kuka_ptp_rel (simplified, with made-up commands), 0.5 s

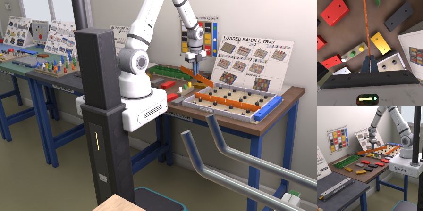R joints 7 28 119 0 32 -68, 509 -53 103, 0 0 -100, 87 -49 0, 3. Torso joints 555. Base. Camera -989 -978 673, 71 58 -40, 61 -79 -6

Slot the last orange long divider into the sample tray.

PTP_REL {A1 14.31, A2 1.91, A3 -3.67, A4 0.08, A5 1.73, A6 -31.17}
GRIP(0.0)
